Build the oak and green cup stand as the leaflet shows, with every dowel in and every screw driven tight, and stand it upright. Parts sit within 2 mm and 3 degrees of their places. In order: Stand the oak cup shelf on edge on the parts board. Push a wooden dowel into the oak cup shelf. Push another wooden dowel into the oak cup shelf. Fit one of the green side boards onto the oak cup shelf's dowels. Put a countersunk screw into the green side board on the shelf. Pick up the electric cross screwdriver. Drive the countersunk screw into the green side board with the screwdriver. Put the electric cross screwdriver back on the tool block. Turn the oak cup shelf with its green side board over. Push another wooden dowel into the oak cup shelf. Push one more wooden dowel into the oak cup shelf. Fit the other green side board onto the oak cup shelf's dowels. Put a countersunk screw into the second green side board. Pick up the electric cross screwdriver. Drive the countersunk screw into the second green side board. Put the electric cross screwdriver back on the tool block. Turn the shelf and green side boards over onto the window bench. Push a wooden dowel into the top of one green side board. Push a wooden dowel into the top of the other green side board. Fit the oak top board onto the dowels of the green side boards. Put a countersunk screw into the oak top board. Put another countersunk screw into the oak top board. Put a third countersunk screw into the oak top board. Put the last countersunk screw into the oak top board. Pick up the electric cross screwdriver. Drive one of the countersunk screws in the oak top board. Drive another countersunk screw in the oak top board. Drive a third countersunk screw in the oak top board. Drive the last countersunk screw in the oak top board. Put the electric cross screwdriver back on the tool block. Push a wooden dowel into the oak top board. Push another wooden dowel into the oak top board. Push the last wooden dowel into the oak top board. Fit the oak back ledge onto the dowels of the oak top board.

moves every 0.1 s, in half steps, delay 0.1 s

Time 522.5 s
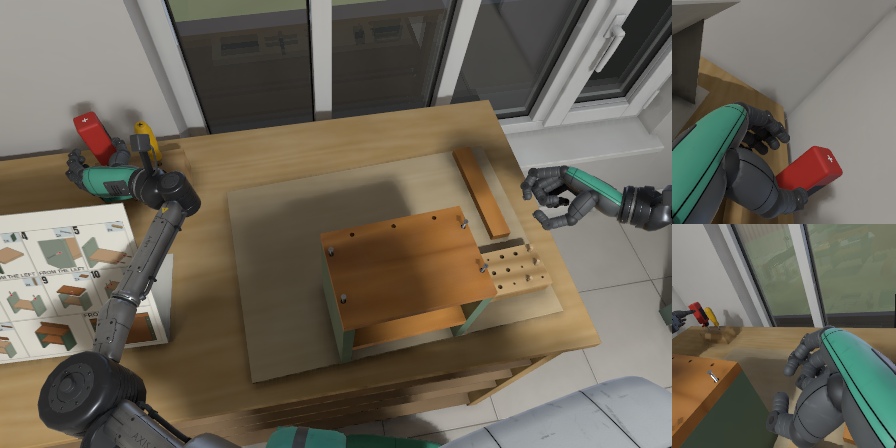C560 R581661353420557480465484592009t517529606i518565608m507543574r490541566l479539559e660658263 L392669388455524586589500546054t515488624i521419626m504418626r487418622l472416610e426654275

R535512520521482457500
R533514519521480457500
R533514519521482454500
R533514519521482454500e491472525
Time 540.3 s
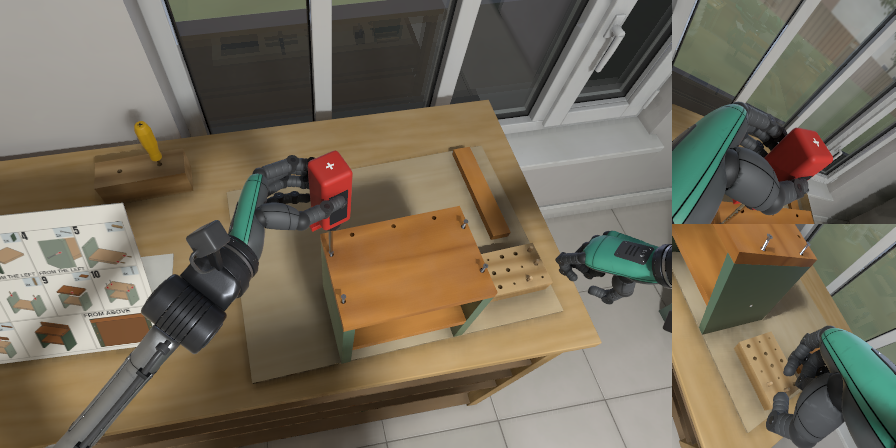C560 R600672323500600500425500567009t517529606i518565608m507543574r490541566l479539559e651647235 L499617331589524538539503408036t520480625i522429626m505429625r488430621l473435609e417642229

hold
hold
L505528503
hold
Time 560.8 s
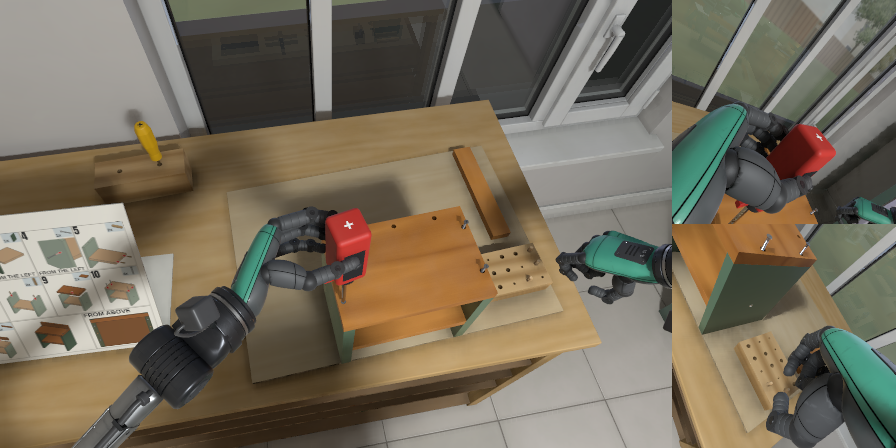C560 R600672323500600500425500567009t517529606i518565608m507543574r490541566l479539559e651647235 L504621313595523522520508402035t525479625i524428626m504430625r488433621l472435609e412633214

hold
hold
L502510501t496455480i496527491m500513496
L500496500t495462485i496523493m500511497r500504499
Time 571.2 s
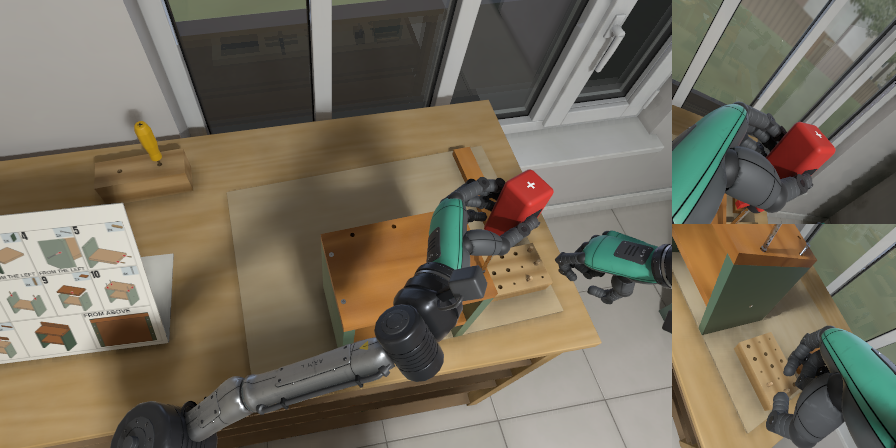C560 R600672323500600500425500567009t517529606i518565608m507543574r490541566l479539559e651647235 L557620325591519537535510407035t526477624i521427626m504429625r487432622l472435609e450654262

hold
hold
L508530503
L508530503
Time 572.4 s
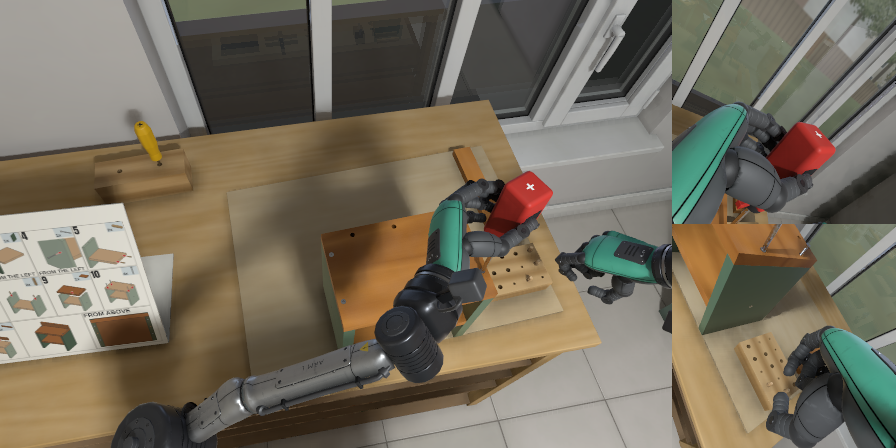C560 R600672323500600500425500567009t517529606i518565608m507543574r490541566l479539559e651647235 L557620325591519537535510407035t526478624i521427626m504429625r487432622l472435609e450654262

hold
hold
hold
hold
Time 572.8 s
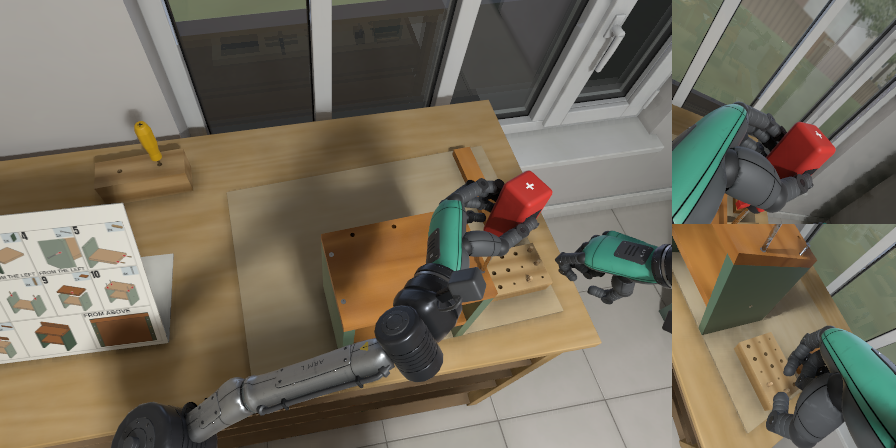C560 R600672323500600500425500567009t517529606i518565608m507543574r490541566l479539559e651647235 L557621325591519537535510407035t526478624i521427626m504430625r487433621l472435609e450654262

hold
hold
hold
L504514501t495457481i499529491m500514496
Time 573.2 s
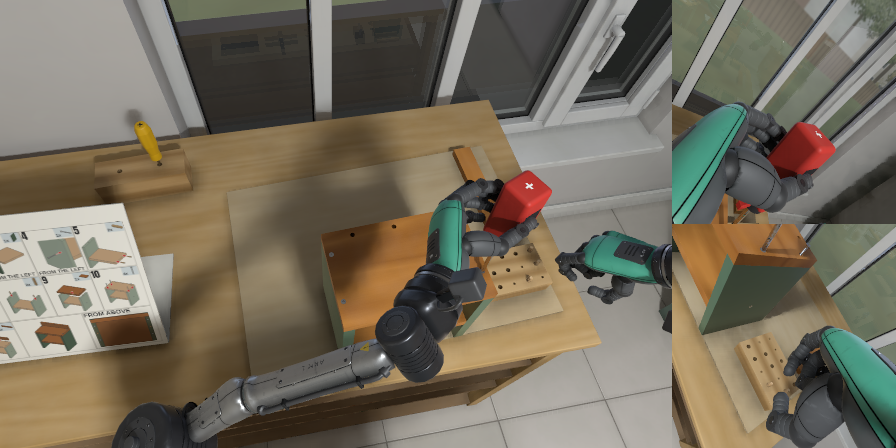C560 R600672323500600500425500567009t517529606i518565608m507543574r490541566l479539559e651647235 L557621325591519537536510407035t526478624i521427626m504430625r487433621l472435609e450654262

L502498501t494464486i499524493m500511497
L502486501t493471491i499520495m500509498r501504499
L500476500t494474493i499518496m501508498
L497468498t495477494i499516497m501508498r501504499
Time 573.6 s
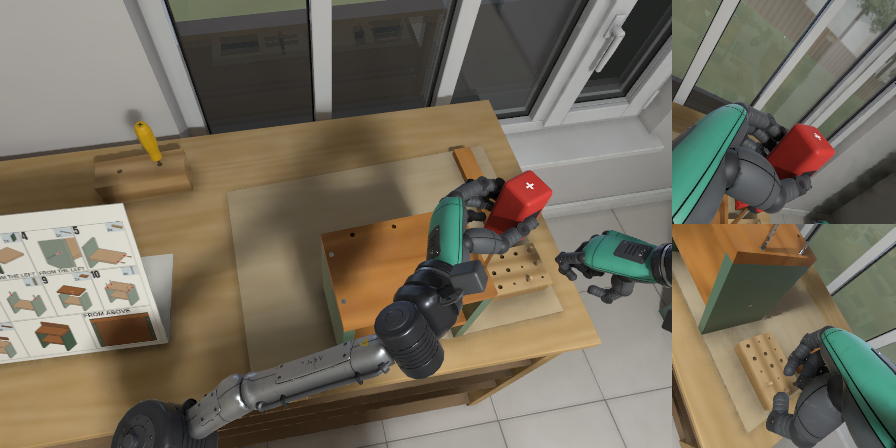C560 R600672323500600500425500567009t517529606i518565608m507543574r490541566l479539559e651647235 L557620325591521535535508407035t523479625i521427626m503429625r487432622l472435609e450653262

L497468498t497479494i499514497m501507498
L499478497t499479495i499512497m500506498r500503499
Lt499480495i499511497e494490501
Lt500481496m500505499
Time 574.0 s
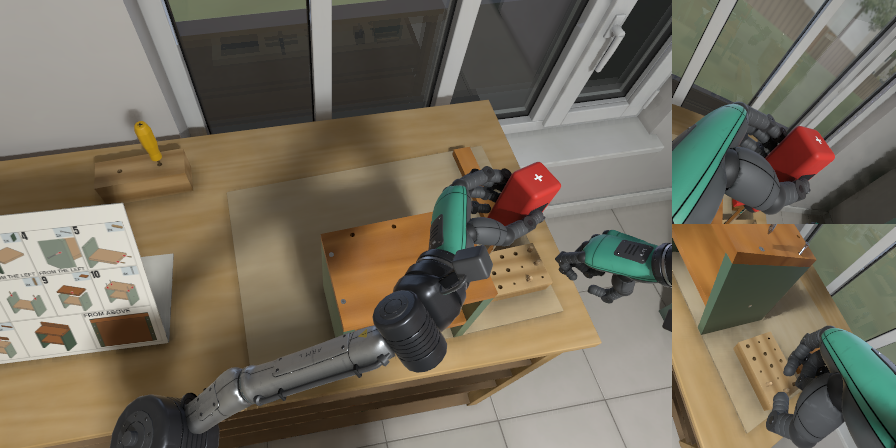C560 R600672323500600500425500567009t517529606i518565608m507543574r490541566l479539559e651647235 L557614325591522534534507406037t521480625i521428626m504430626r487432622l472435609e451650263

Lt500482496i500510498
L497496505
L492480533503490499500t501483496r501502499
L489464564503482499500
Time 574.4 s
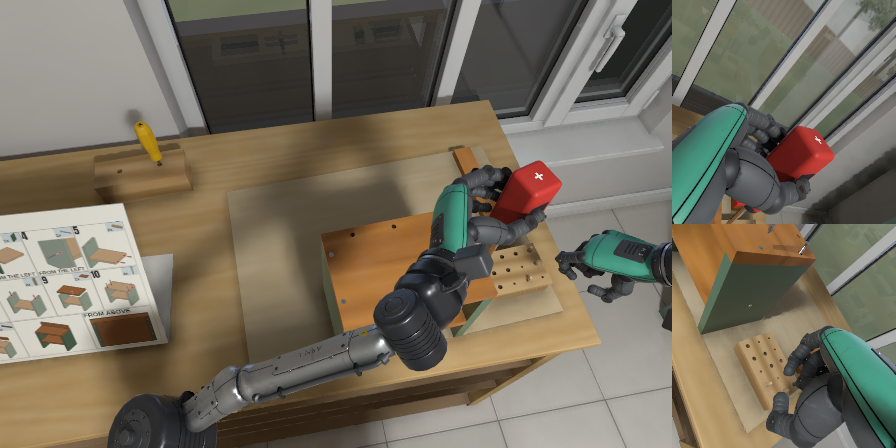C560 R600672323500600500425500567009t517529606i518565608m507543574r490541566l479539559e651647235 L557614326591521534534507406037t522480625i521428626m503429626r487432622l472435609e451649263

L488462576503478499500
L488472569503480499500t501483497i499510498r500501500
L492498545502486501500e516492508
L494520520e500502500
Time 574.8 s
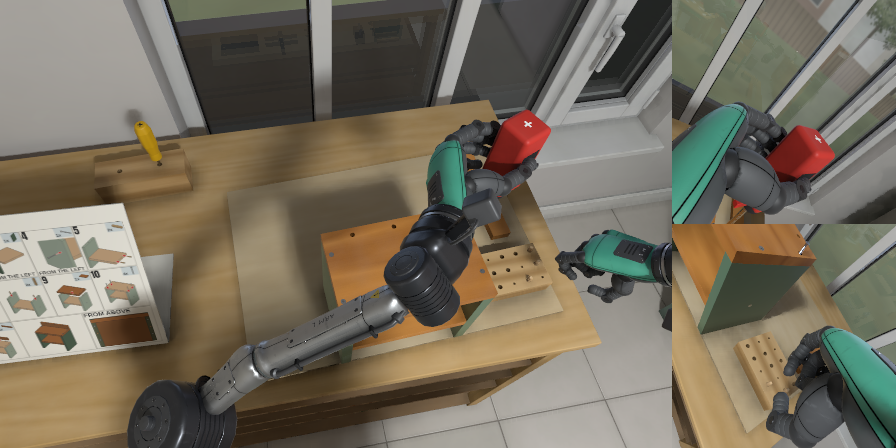C560 R600672324500600500425500567009t517529606i518565608m507543574r490541566l479539559e651647235 L555608338587521545544509411037t522480624i521428626m503430626r487432621l472435609e458646267

L498520503
L498506499501498498500
hold
hold
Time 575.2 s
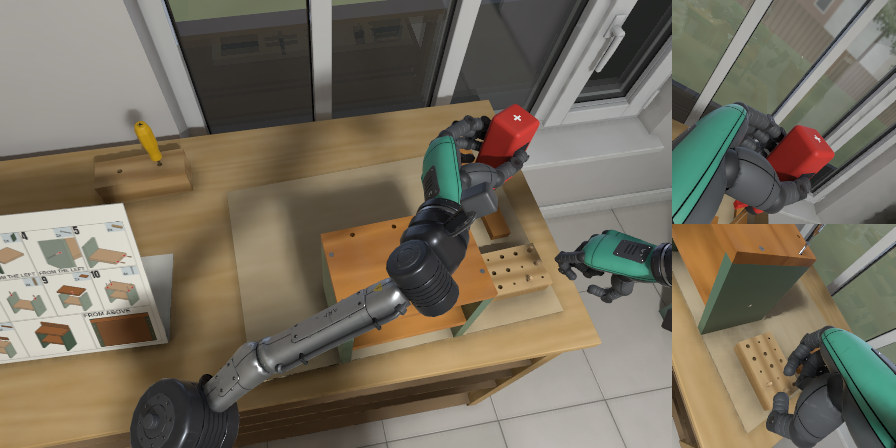C560 R600672323500600500425500567009t517529606i518565608m507543574r490541566l479539559e651647235 L554611343585520549548509413037t523480625i521428626m503430626r487432622l472435609e458647267

hold
hold
L497504501
L494508501
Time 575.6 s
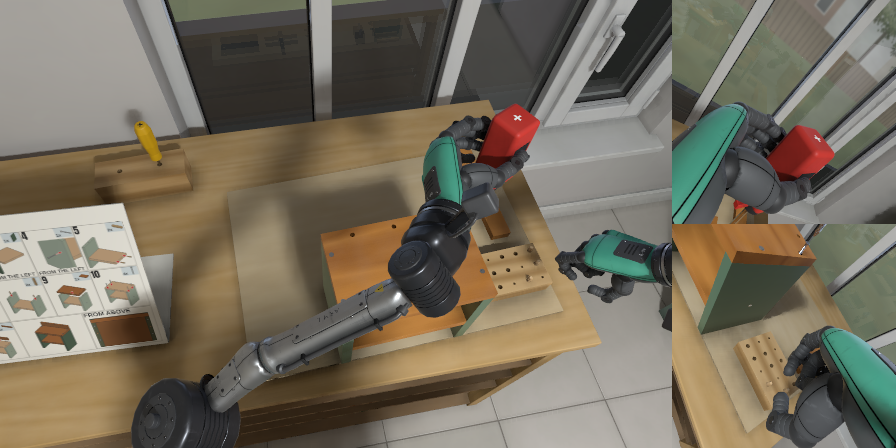C560 R600672323500600500425500567009t517529606i518565608m507543574r490541566l479539559e651647235 L554611343585520549549509413037t523480625i521428626m503430626r487432622l472435609e458647267

L494510501
L494508501
L497510501
L498510499
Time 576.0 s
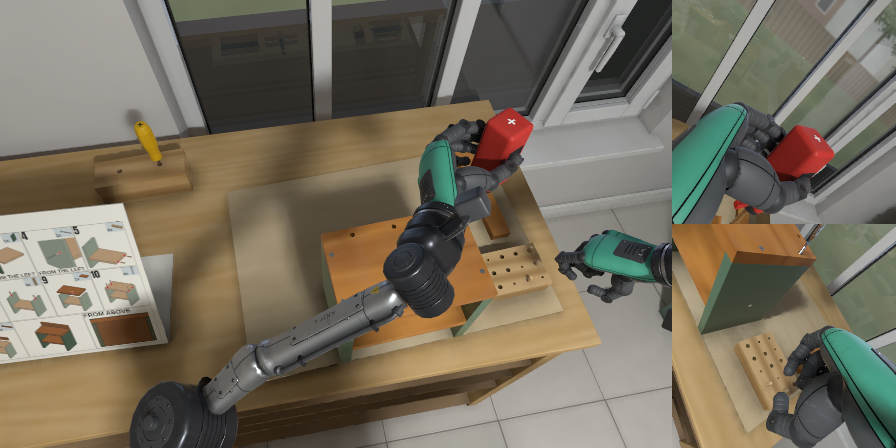C560 R600672323500600500425500567009t517529606i518565608m507543574r490541566l479539559e651647235 L553613344584520550549509413037t523480625i521428626m503430626r487432622l472435609e457648267

L498512499
L498512499
hold
hold
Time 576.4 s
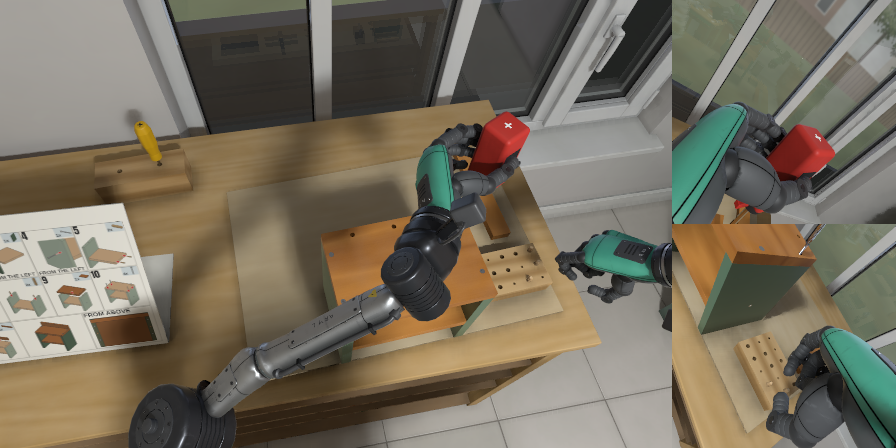C560 R600672323500600500425500567009t517529606i518565608m507543574r490541566l479539559e651647235 L552615343585520550549510413037t524480625i521428626m503430626r487432622l472435609e456650266

hold
hold
hold
hold
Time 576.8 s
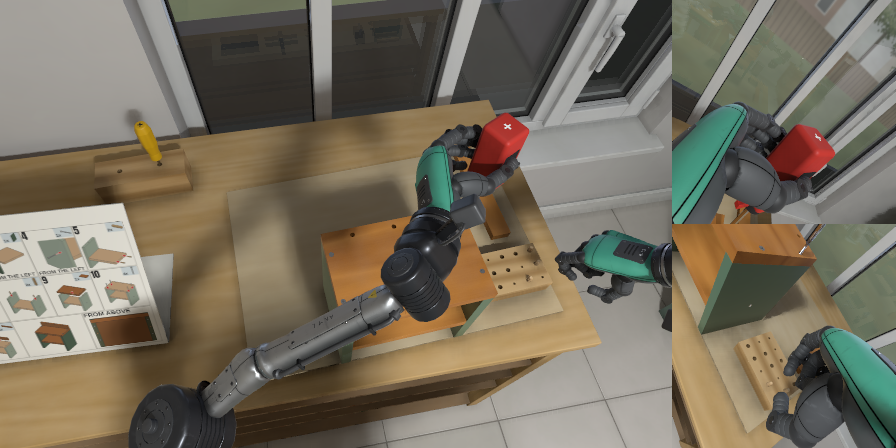C560 R600672323500600500425500567009t517529606i518565608m507543574r490541566l479539559e651647235 L552615343585520550549510413037t524480625i521428626m503430626r487432622l472435609e456650266

hold
hold
hold
hold
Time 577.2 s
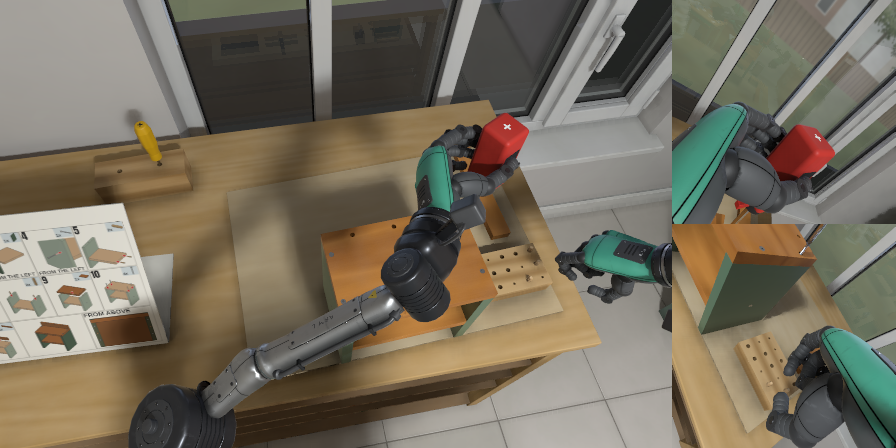C560 R600672323500600500425500567009t517529606i518565608m507543574r490541566l479539559e651647235 L552615343584520550549510413037t524480625i521428626m503430626r487432622l472435609e456650266

hold
L502504501
L502506501t501477494i499514497m501507497r500502500
L502510501t501475493i499515497m501508497
L502512501
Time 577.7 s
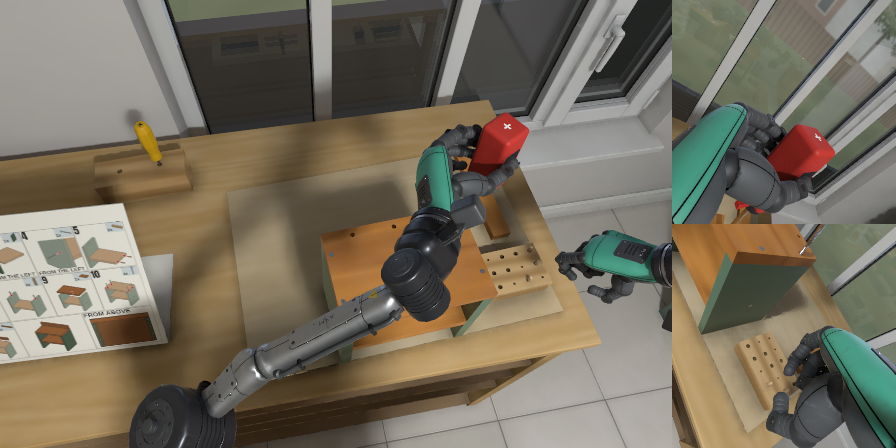C560 R600672323500600500425500567009t517529606i518565608m507543574r490541566l479539559e651647235 L552615344584520550549510413036t524480625i521428626m503430626r487432622l472435609e456650266

L502512501r500503499
L503514499i499516496
L503516499
Lr500502500
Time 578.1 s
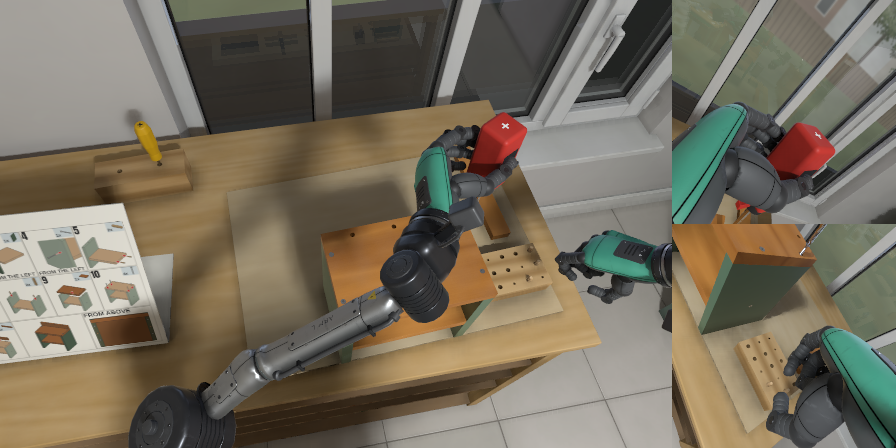C560 R600672323500600500425500567009t517529606i518565608m507543574r490541566l479539559e651647235 L552616343584519550549511413036t526479624i521427626m504430625r487432622l472435609e456650266

L503518502
hold
hold
L506516502
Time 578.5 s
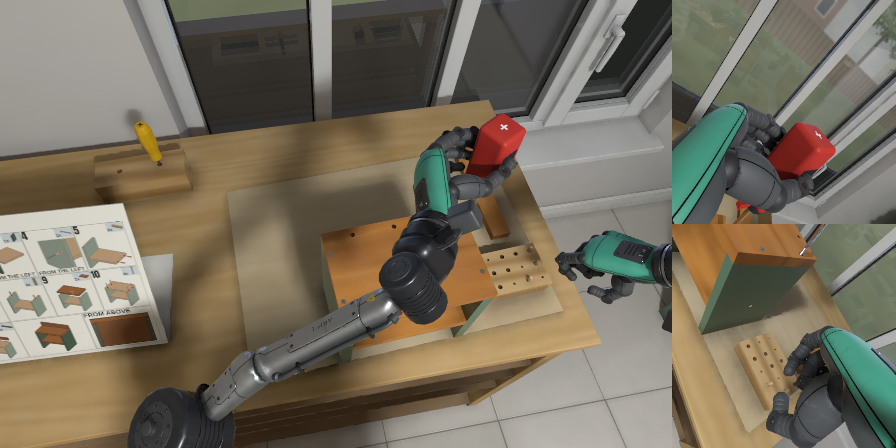C560 R600672323500600500425500567009t517529606i518565608m507543574r490541566l479539559e651647235 L552616343584519550549511414036t526479624i521427626m504430625r487432622l472435609e456651266

hold
Lt498473493i499518496m500509497r500503499
L506520502t499465488i499522494m500512496r500505499
L506524502t499464487i499523494
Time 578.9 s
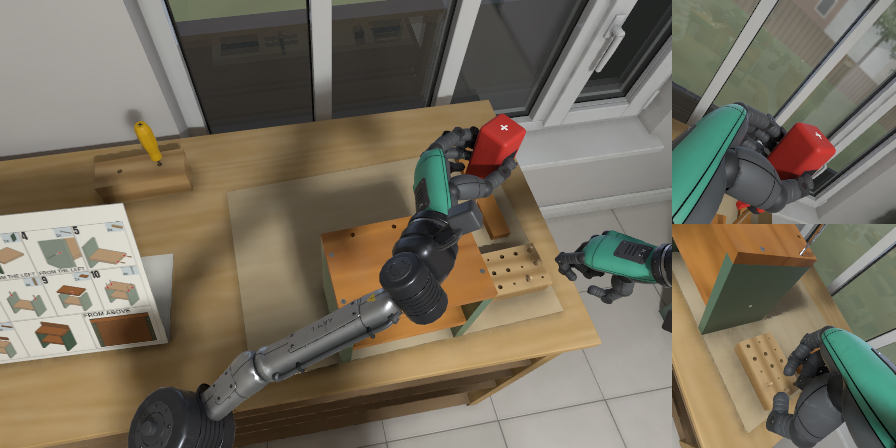C560 R600672323500600500425500567009t517529606i518565608m507543574r490541566l479539559e651647235 L552616343584519550549511414036t526479624i521427626m504430625r487432622l472435609e456651266

L506524502t499463486i499524493m500513495l501501500
L506524502t498463486
Lm500513496
L508524503
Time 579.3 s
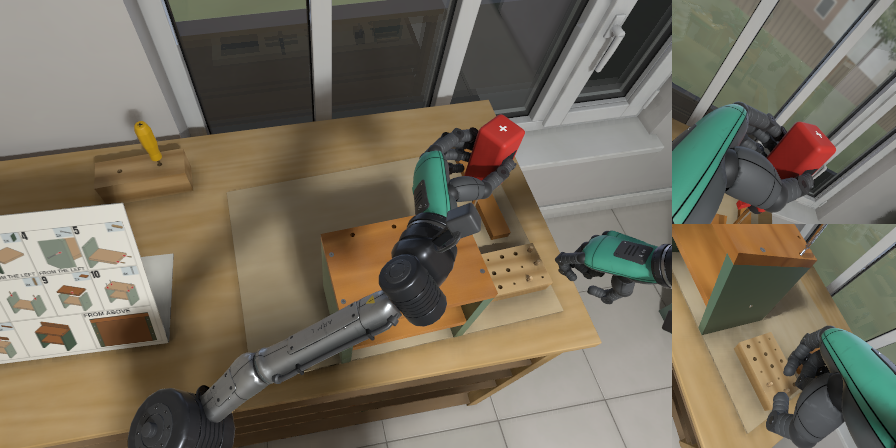C560 R600672323500600500425500567009t517529606i518565608m507543574r490541566l479539559e651647235 L552617343584519551549512414035t527478624i522427626m504430625r487433622l473436609e456652265

Lt493463486m500512497r501506498
hold
L508524503
hold
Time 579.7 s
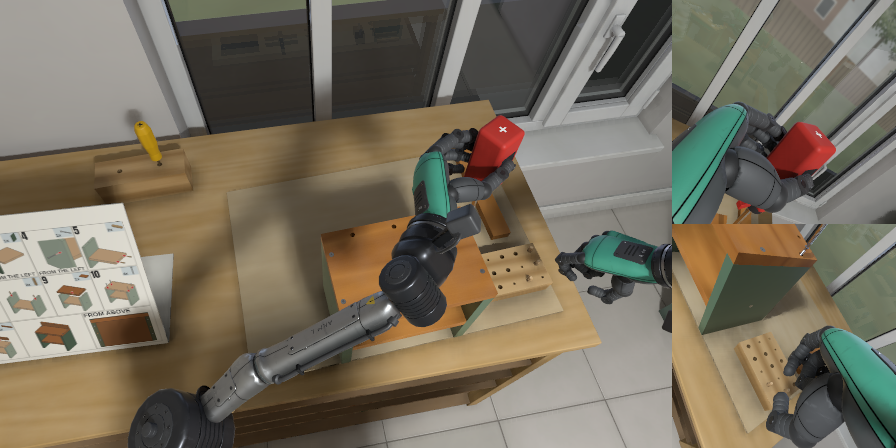C560 R600672323500600500425500567009t517529606i518565608m507543574r490541566l479539559e651647235 L552617343584519551549512414035t526478624i522427626m504430625r487433622l473436609e456652265

L507524504
hold
L507524504
hold
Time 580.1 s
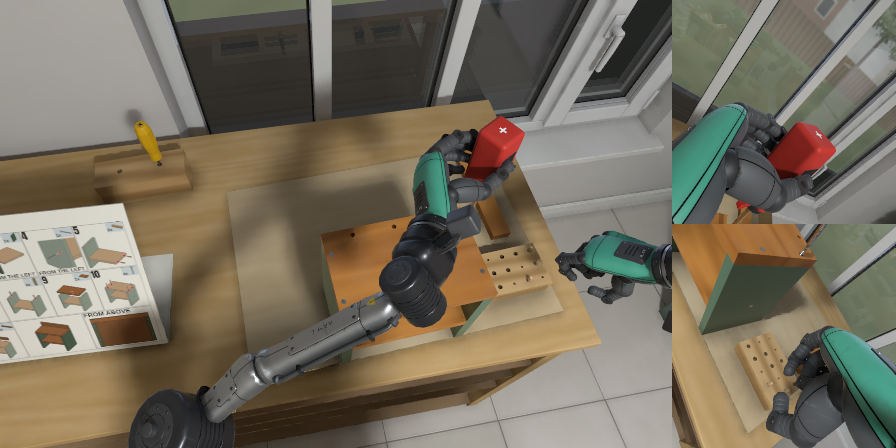C560 R600672323500600500425500567009t517529606i518565608m507543574r490541566l479539559e651647235 L552617343584519551549511414035t526478624i522427626m504430625r487433622l473436609e456652265

hold
L508524503
hold
hold
